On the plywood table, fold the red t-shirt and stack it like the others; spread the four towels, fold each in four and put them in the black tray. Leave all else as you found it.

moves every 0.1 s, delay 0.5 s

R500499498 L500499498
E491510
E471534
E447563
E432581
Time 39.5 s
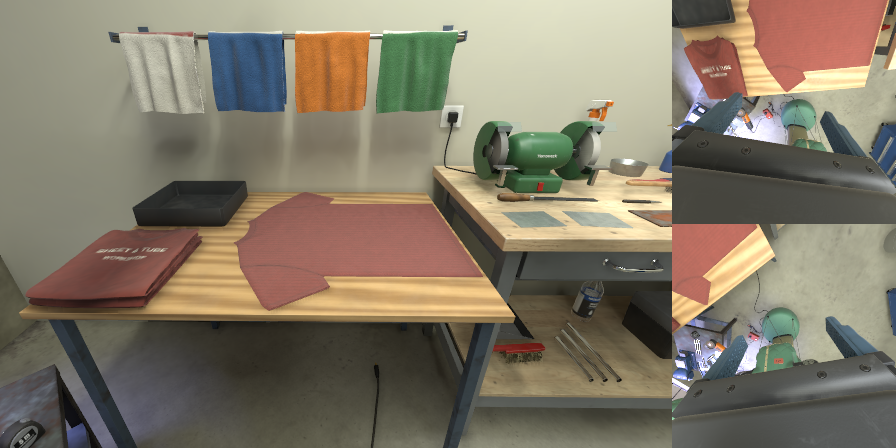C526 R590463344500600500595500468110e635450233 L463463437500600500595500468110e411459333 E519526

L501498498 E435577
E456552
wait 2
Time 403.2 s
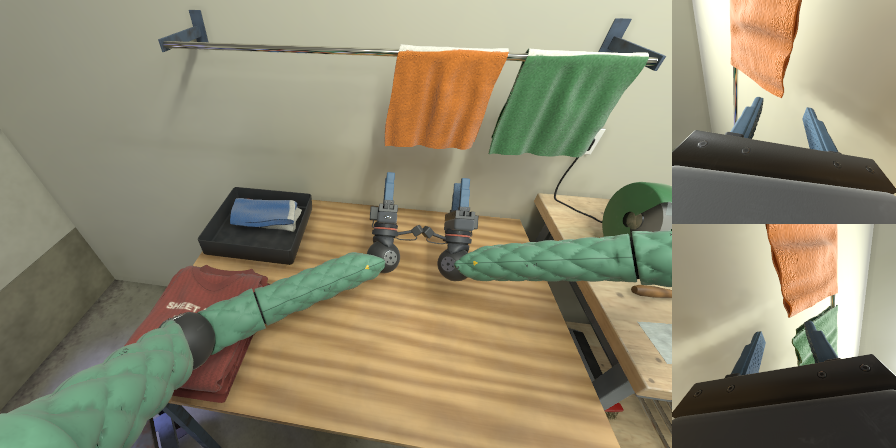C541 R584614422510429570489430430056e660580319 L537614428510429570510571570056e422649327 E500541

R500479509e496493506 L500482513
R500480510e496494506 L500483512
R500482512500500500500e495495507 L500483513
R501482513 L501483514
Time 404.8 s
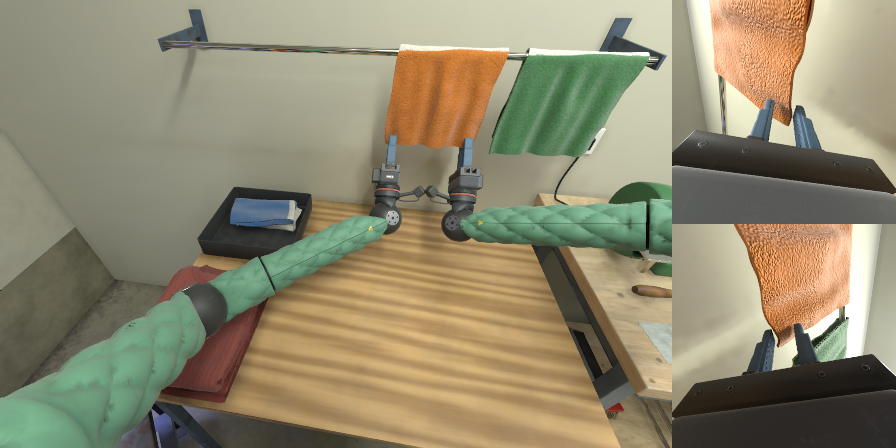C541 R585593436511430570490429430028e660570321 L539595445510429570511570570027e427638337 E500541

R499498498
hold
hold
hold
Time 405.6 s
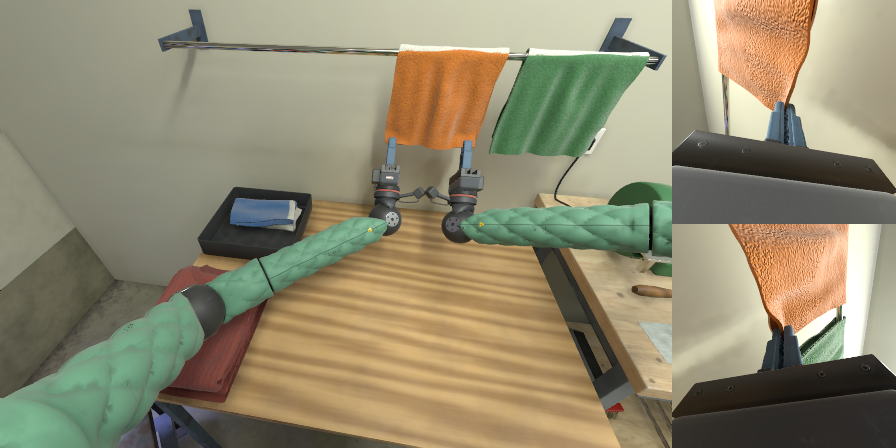C541 R585593435511430570490429431003e661571320 L539595444510429569511570571002e426639336 E500541

hold
hold
L499498498
hold
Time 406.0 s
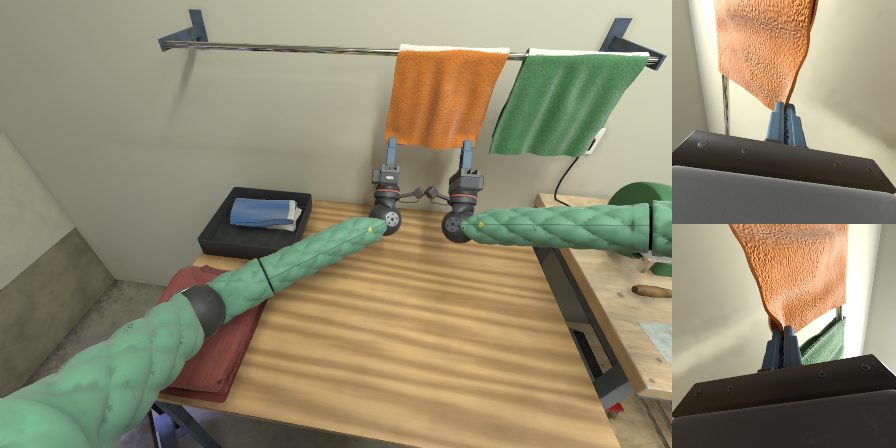C541 R585593435511430570490429431003e661571320 L539595444510429569511570571002e426639336 E500541

hold
R499498491494500501500e503496497 L496497490492500501500
R498497483487500502500e512489488 L494496480485500502500
R497495478484499502500 L494493473483500502500
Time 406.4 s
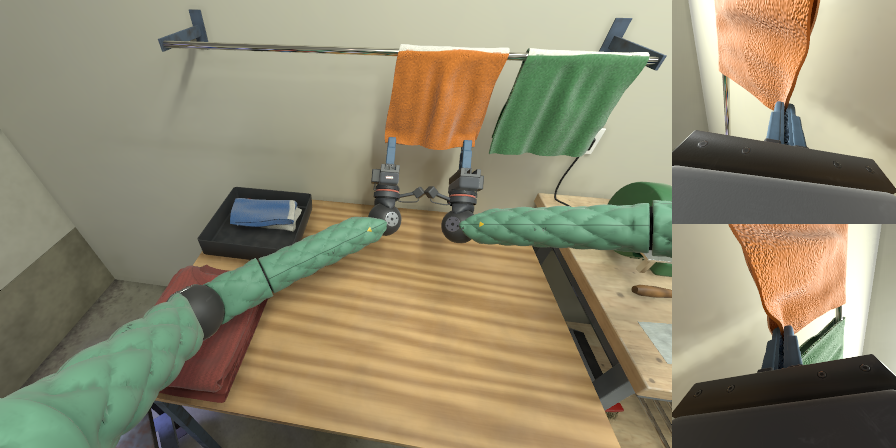C541 R585593434511430570490429431003e661571320 L539595444510429569511570571002e426639336 E500541

R497495477483499502500 L494491473484500502500e491514486
R497495477483500502500 L494490474483500503500e492509490
R496495477483500502500 L494490475483500503500e494506493
R495491475483500502500 L494487473482500502500e496504496
R494485471483500502500 L494483470482500502500e498499500
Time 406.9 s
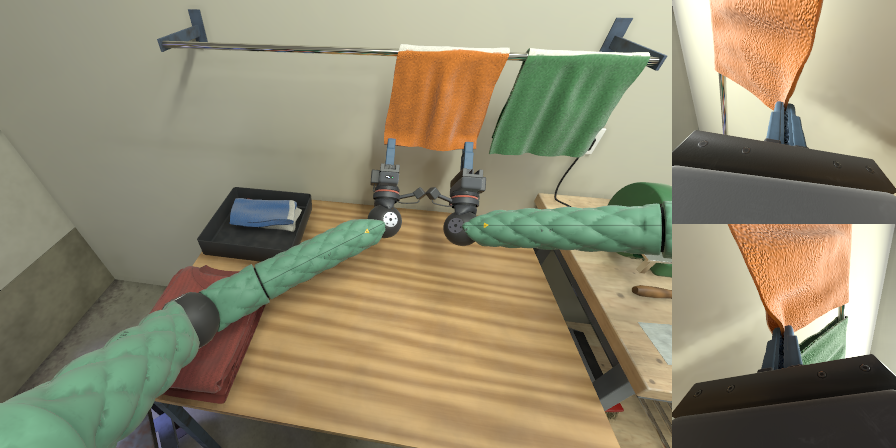C542 R585592429512442580492419442003e666567314 L537594437512442581509581557002e422645330 E500541

R494479468483499502500 L494479468483500502500e501495505
R493474466482499503500 L494474467483500502500e505491509
R493471467482500503500 L494472467482500503500e509489513
R493470468482500503500 L494471468482500503500e515487515
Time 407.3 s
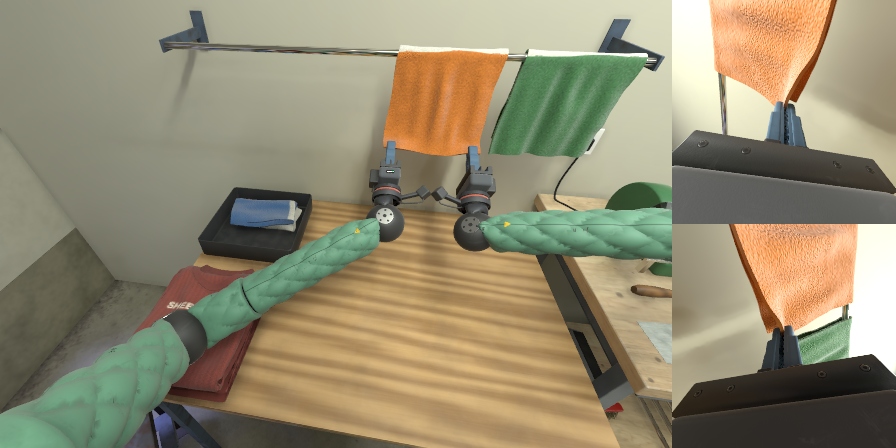C541 R584590419514465592495406465003e674561305 L535589426514465593505594534002e417649327 E500541

R494471470482500503500 L494472470482499502500e520486517
R494471471482500502500 L494472471481499502500
R494471471482500502500 L494471471481500503500
R494470471481500503500 L494470472481500503500
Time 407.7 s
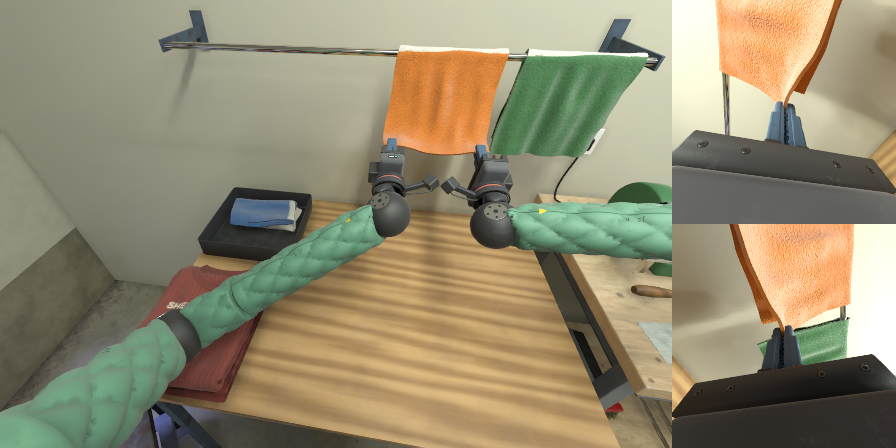C541 R581582407514487598498401487003e680553294 L533581414515487598502599513002e418646330 E500541

R494470472481501503500 L494469473482499503500
R493471474482501503500e499478496 L494470473483499502500
R494478481487500502500e500482496 L495478480487500502500
R496486488492500501500 L496487488492500501500
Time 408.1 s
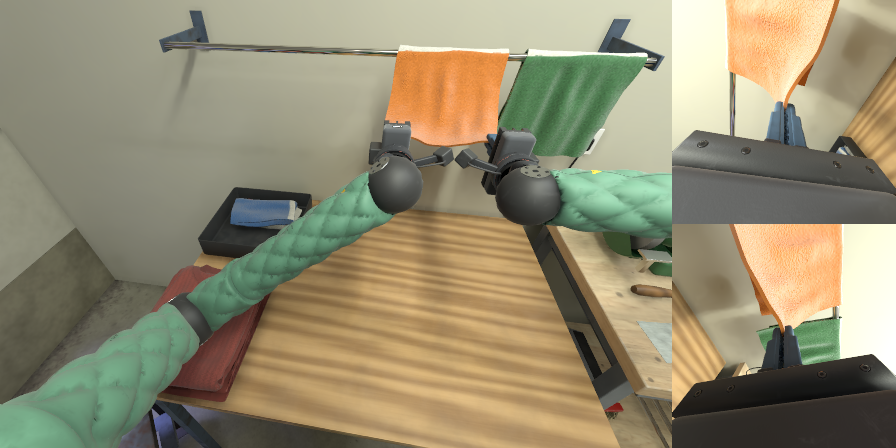C541 R579569394514514598502401514003e684544286 L531570402515515598498599485002e427639337 E500541

R497493492495500501500 L499491492495500500500e499483511
R497492493495500501500 L502489492496501500500e472455527
R497491492495500500500 L498490492495500501500e448430536
R496490492495500500500 L493492493494499501500e451431529
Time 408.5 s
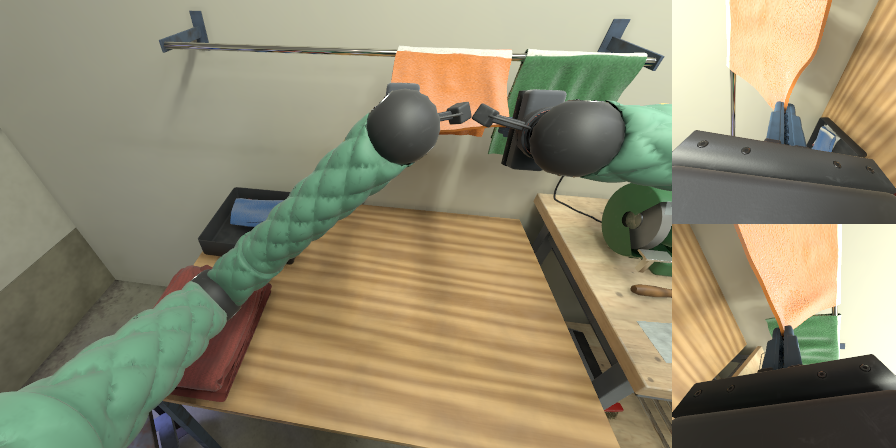C541 R577557383513541590506409540003e684535283 L528557390514541590494591459002e440630345 E500541

R496491491495500501500 L493492493494500500500e469450517
R498491491495500501500 L497492492494501500500e482461511
R498488488494500501500 L498488488493500501500e478447513
R496483485492500501500 L496483485492500502500e475434513
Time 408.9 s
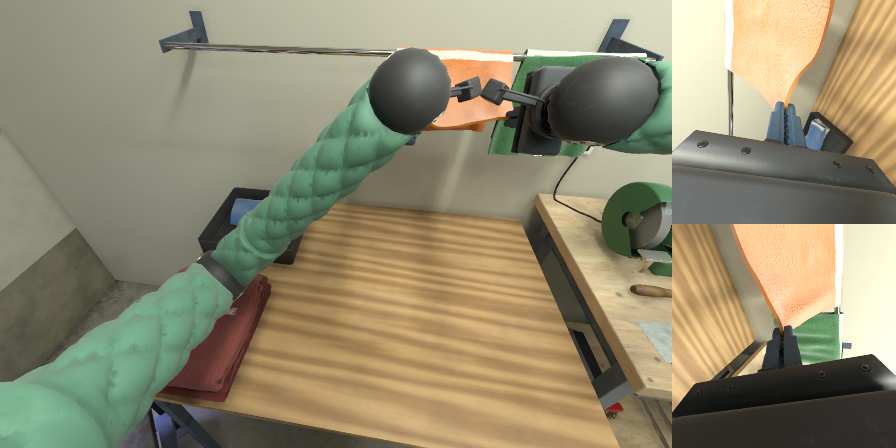C541 R576554380513547587507412547003e683532282 L529553387513547587493588454002e430611355 E500541

R494481483491500501500 L494481483491500501500e478437509
R493479481489500501500 L493480481489500501500e484440505
R492474477487500502500 L491474477486500502500e485437503
R490471474485500502500 L490470473484501502500
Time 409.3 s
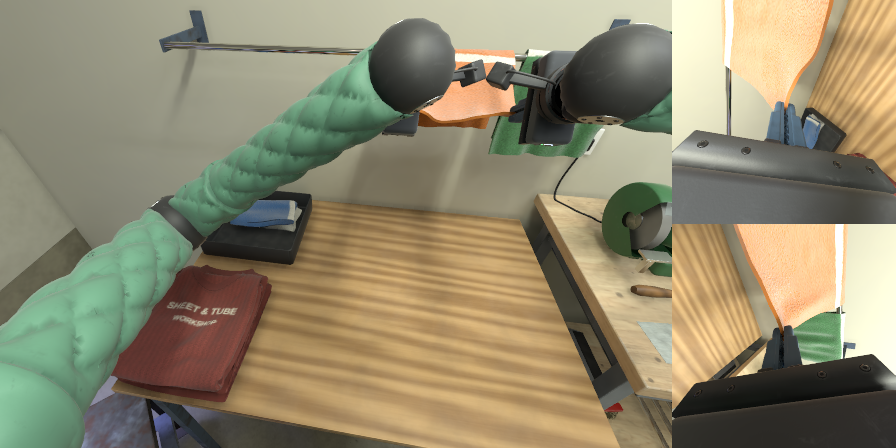C541 R576551377512553584508415552003e684530281 L528551384513553584492585447002e419589361 E500541

R490469473484500502500e492479506 L490469472484500502500e489443497
R492475479487500502500 L492476479487500502500e490451495
R495487489 L495487488e494478497
hold
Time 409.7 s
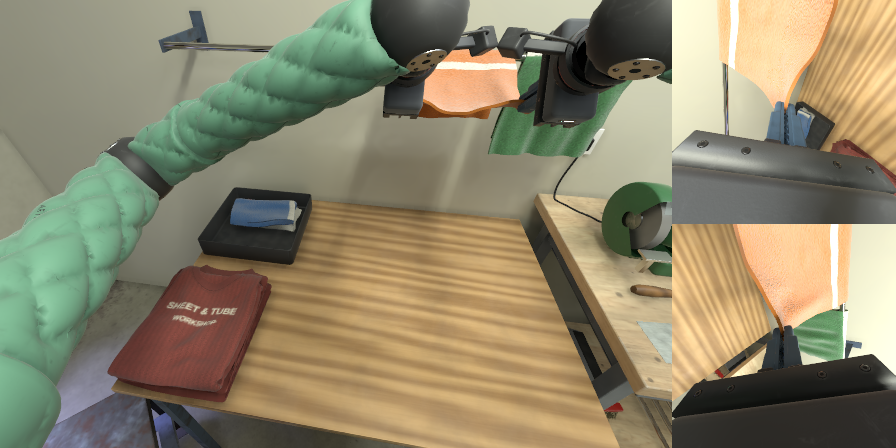C541 R574543370511565575509424564003e682523281 L525543377511565575491576436002e411559364 E500541

R499499500
hold
hold
hold
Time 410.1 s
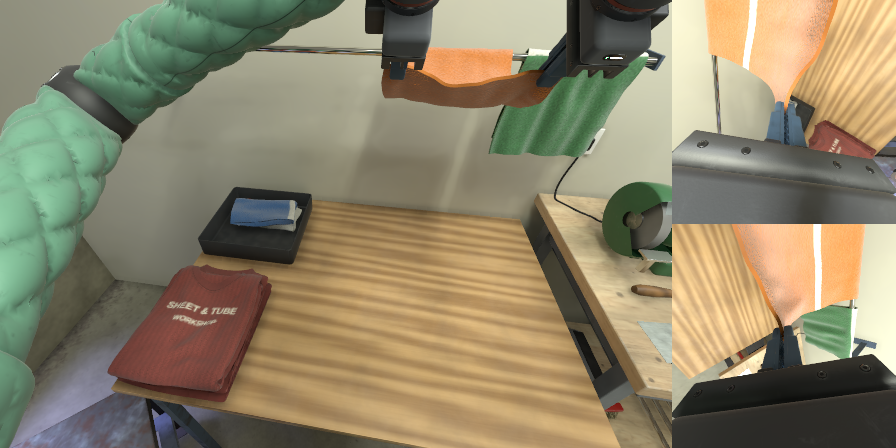C541 R571532360509578561511438578003e680516283 L522532367509579561489562422002e408541363 E500541

R497498497 L497499497
hold
hold
L499499499499500500500
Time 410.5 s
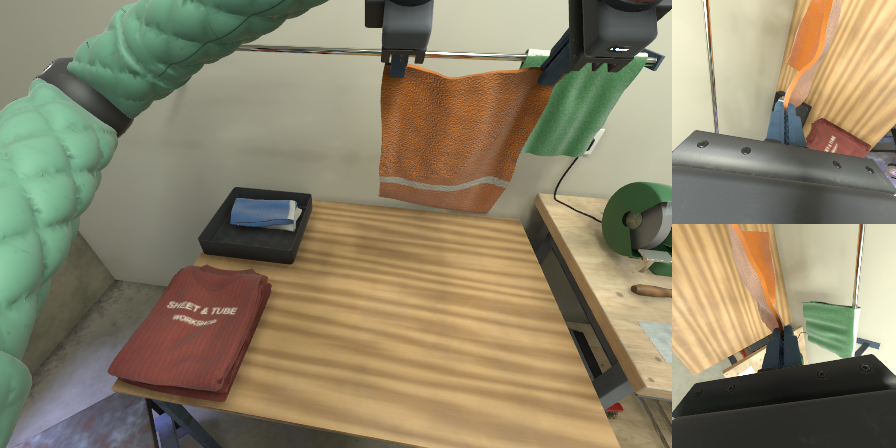C541 R571532360509579561511438578003e680516282 L522532368509579561488562422002e407541363 E500541

hold
hold
hold
hold
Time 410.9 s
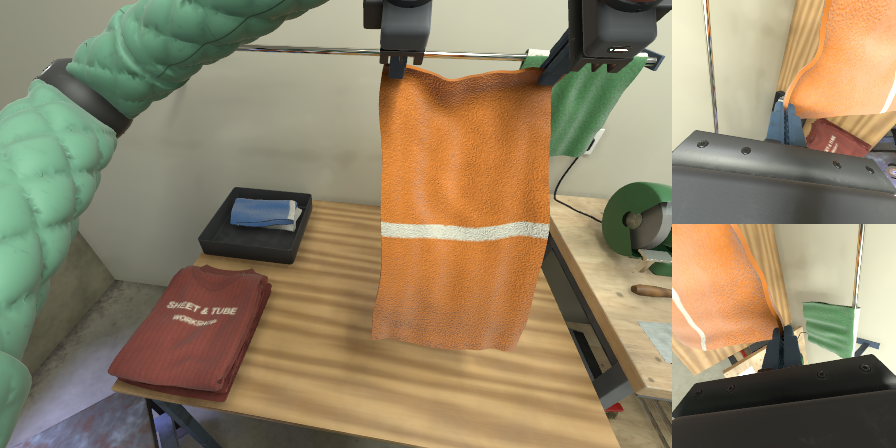C541 R571532360509578562511438578003e680516283 L522532367509579561488562422002e407541363 E500541

hold
R498500502 L496500502501500500500e493501499
R497502506501500500500 L493502507e485495496
R495504510 L491504511501500499500e479490493
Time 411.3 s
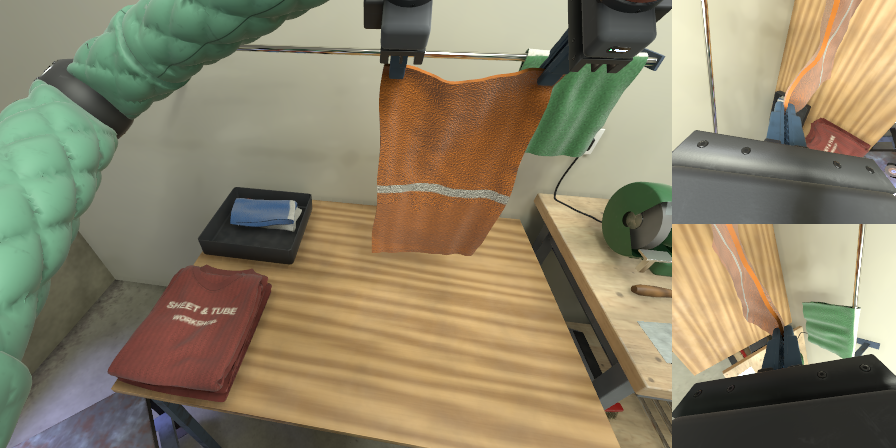C541 R571532360509578561511438578003e680516283 L522532367509579560488561422002e407541363 E500541

R493505513501501499500 L490505513501500499500e476486491
R492506515 L489505515502500499500e475485490
R492507516502500500500 L489506516e476484489
R491508519 L488508519502501500500e473482487
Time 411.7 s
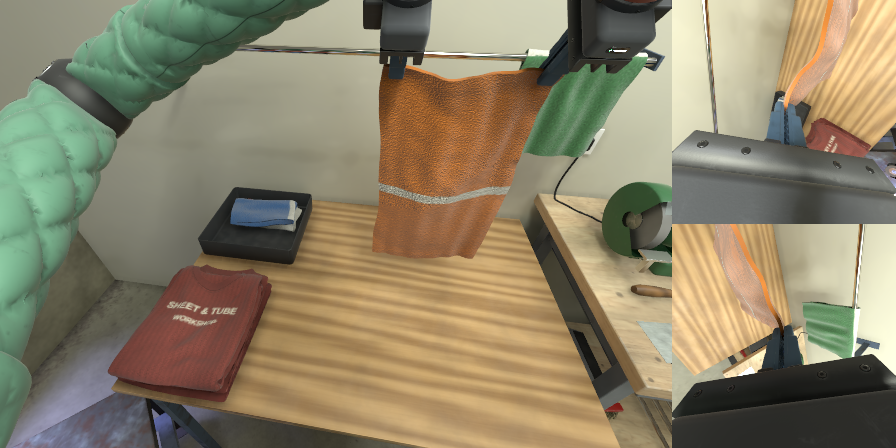C541 R570533361509578562511438577003e679516283 L521533369509579561488562422002e404540362 E500541

R489510523503500500500 L487510523503500500500e474481486
R486512528503500499500 L484512529503500499500e476495489
R483515532503500499500 L482515533502500499500e479514494
R481517537503500500500 L480517537502500499500e482521496
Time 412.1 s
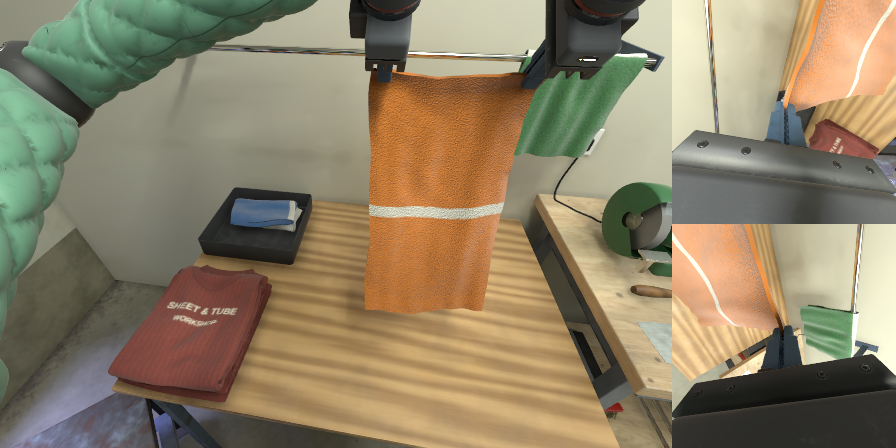C541 R568536369510577563511436576003e677516288 L517536376510577563489564424002e394532357 E500541

R480518539503500500500 L480519539503500500500
R480518540503500499500 L480519539503500500500
R481517537503500499500 L481518537503500499500e490531499
R482517534504500500500 L483517535504500499500e491530499
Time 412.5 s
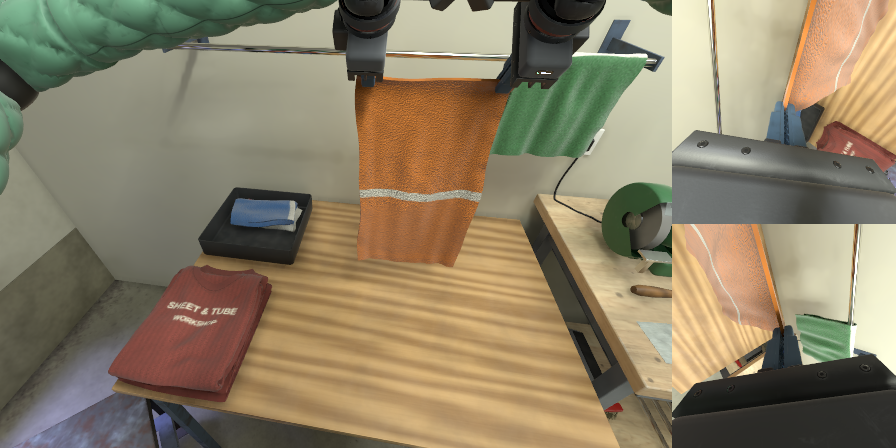C541 R562542381510574566511433574003e672516298 L511542389510574566489567426002e383528353 E500541

R483517533504500500500 L484517533504500500500e493525499
R485516531503500500500 L485515530503500500500e492520498
R486515529503500499500 L485516529503500499500e494519498
R486516529503500499500 L485517529503500499500e495517498
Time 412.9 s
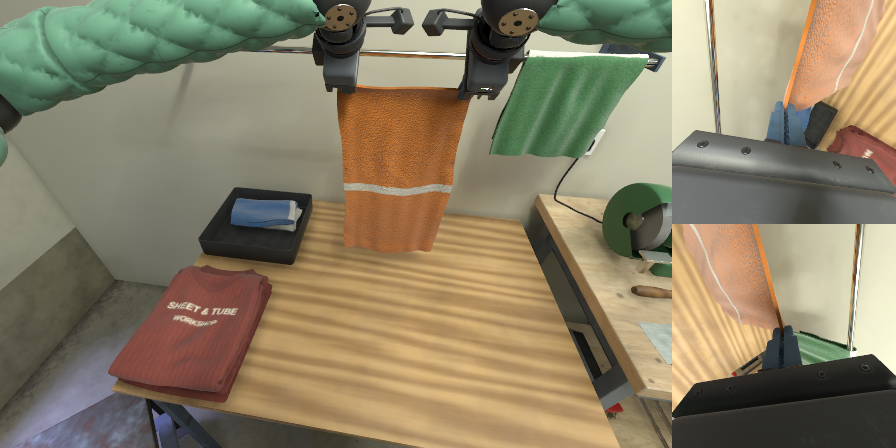C541 R556550396510572568511431572003e664517310 L505550404511572568489569428002e376538350 E500541

R486515528503500500500 L486516527503500500500
R488513523503500500500e483508520 L489513523503500500500
R491510517503500500500e487505515 L491510518
R494506511503500500500 L494506511502500499500
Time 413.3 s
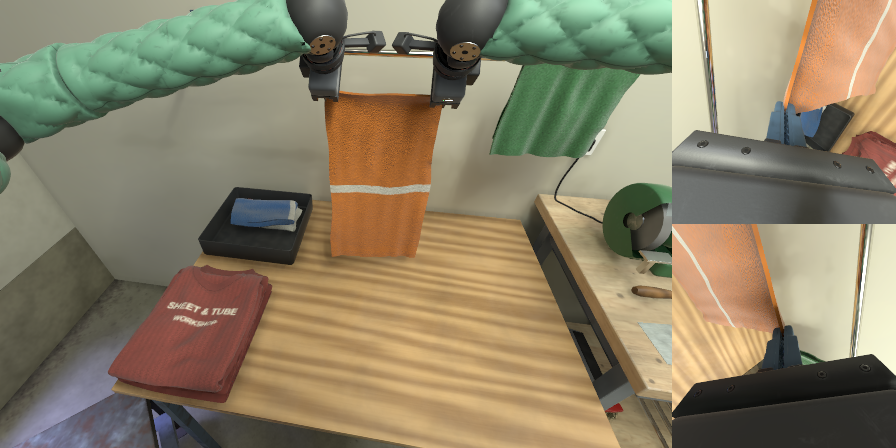C541 R548559413511569571510428568003e657519320 L498559420511569572490572432002e372545348 E500541

R496504507 L496504507
R497502505 L497502505502500500500
R497501505501500500500 L497502504
R498501503 L497501503
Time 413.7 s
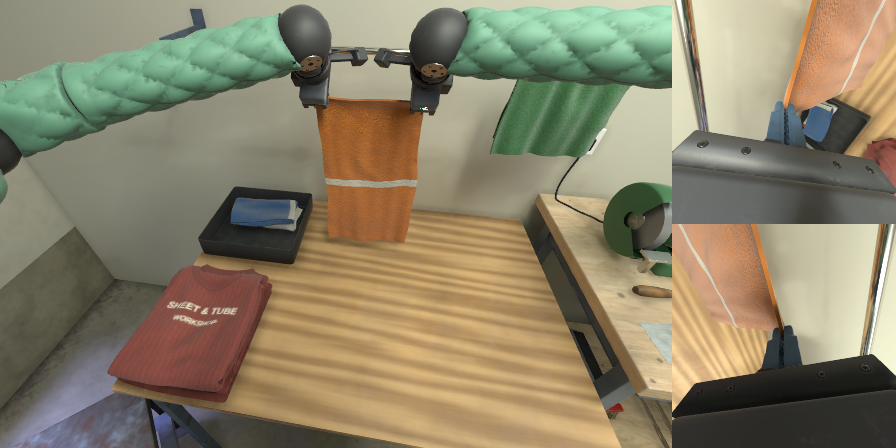C542 R544565422511567574510426566003e651521326 L494565430511567573490574434002e370549347 E500541

R498500502501500499500 L498500502501499500500
hold
R500498499501500500500 L499499499501500500500
L499498498
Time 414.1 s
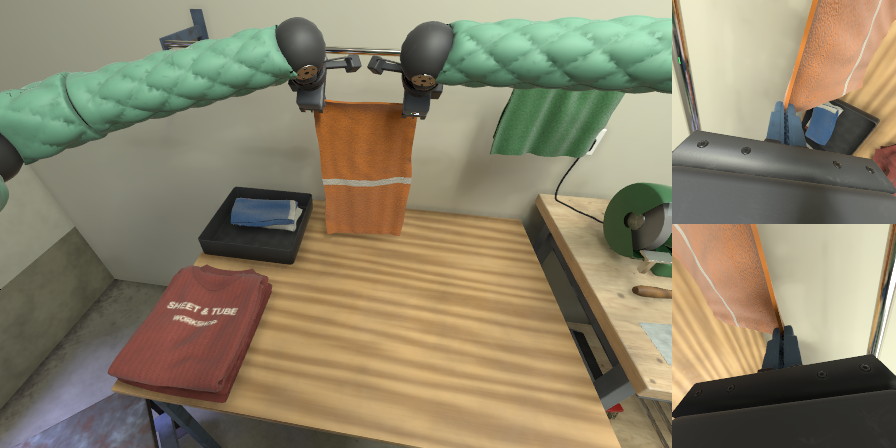C541 R543567426511566575510425565003e649522328 L492567434512565575490576435002e369551347 E500541

hold
R499498498
hold
L500499500
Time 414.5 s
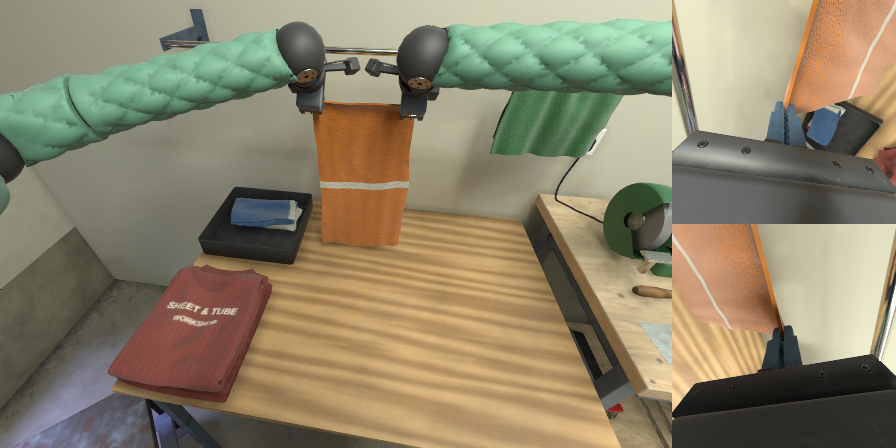C542 R542568427512565575510424564003e649523329 L492568435511565575491576436002e370552347 E500541

R500498499
L500498499
hold
hold
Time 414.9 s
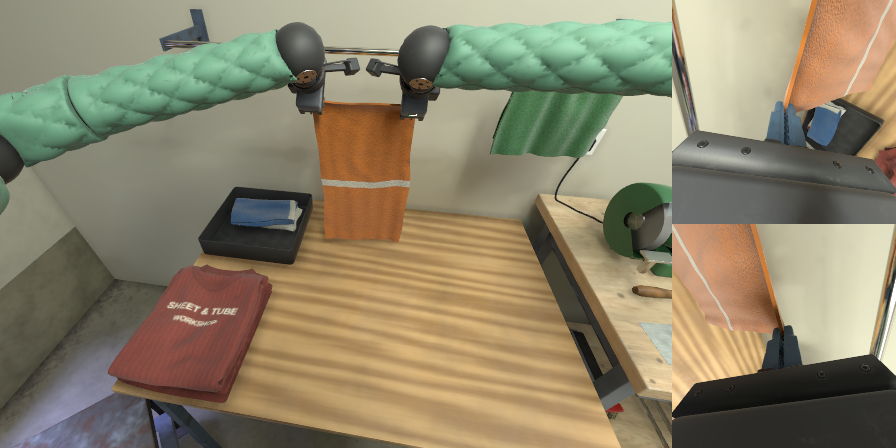C541 R542568427511565575510424564003e649523329 L492568435511565575491576436002e369552347 E500541

hold
hold
hold
hold
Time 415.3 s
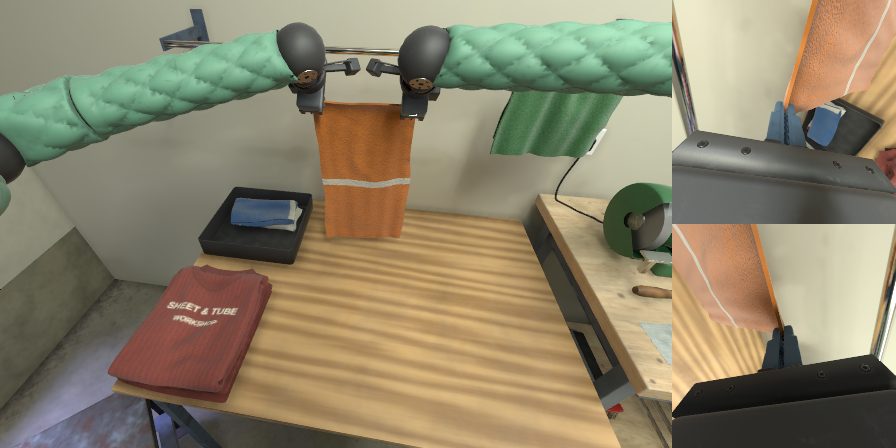C541 R543568427511565575510424564003e649523329 L492568435511565575491576436002e370552347 E500541

hold
R498507492499500500500 L498507492499500500500
R497516485497500500500 L496516484497500500500
R496520481496500500500 L495519480496500500500
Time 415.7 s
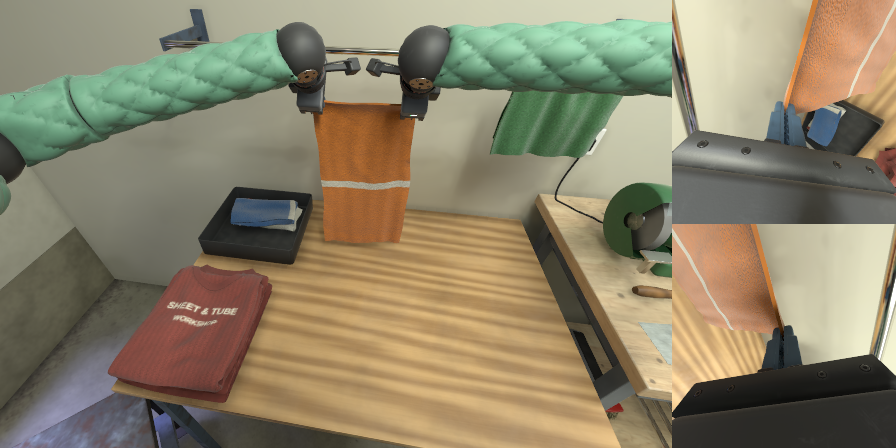C541 R543568427511565575510424564003e649523329 L492568435511565575491576436002e370552347 E500541

R495519479496500501500 L495519479496500500500
R496519477496500501500e499507503 L496520478496500501500
R496520476495500500500 L496521476495500501500
R496520474494500500500 L496520474495500501500
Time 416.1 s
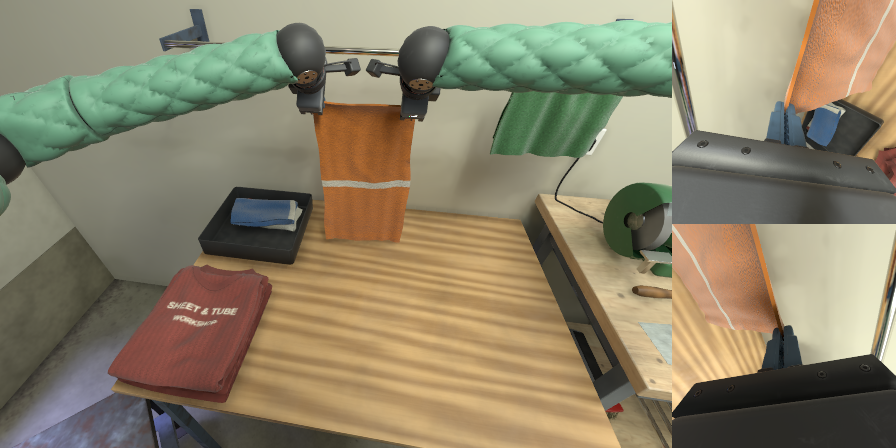C541 R542572424511567574510425566003e650524329 L491572432511566574490575434002e368553346 E500541

R495522472494500501500 L495521472495500501500
R495522470495500501500 L495522471494500501500
R496522470495500501500e499509503 L495522470494500501500e494509497
R496522470494500501500 L495522470495500501500e496510496
